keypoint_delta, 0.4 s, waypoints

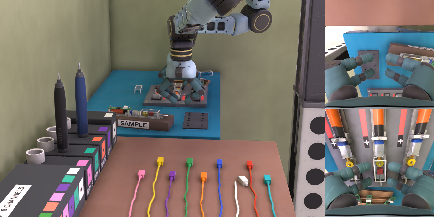R 55 502 1856, 0 100 0, -99 0 12, 31, tips 19 -24 108, 19 23 108, -19 23 108, -19 -23 108. L 51 451 1476, 0 100 0, -99 0 12, 20, tips 18 18 109, 19 -19 109, -19 -18 109, -19 18 109. Base. Camera 526, 0 30 95, 100 0 0

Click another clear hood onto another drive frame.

R496493501502501501493500501t500499500i500501500m500501501r500500500 L500500500504500500495500501t500501500i500500500m500500500r500500500 B500500500
